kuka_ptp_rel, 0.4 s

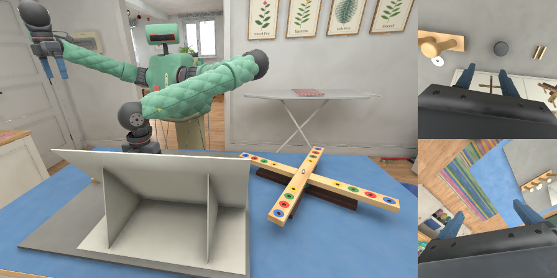R joints 117 25 -94 92 -65 97 -112, 740 3 394, 0 0 -100, 0 100 0, 110. L joints 112 61 -122 96 100 -77 44, 784 481 83, -1 0 -100, -23 97 0, 54. Torso joints 593. Base. Camera 1135 937 449, -78 -46 -41, -49 87 -4

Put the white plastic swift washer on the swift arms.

R: PTP_REL {A1 -0.01, A2 -0.04, A3 -0.02, A4 0.09, A5 -0.03, A6 -0.05, A7 0.10}
L: PTP_REL {A1 -3.24, A2 -8.77, A3 1.24, A4 -3.36, A5 1.83, A6 2.36, A7 9.22}
SET_torso({t1 1.0})
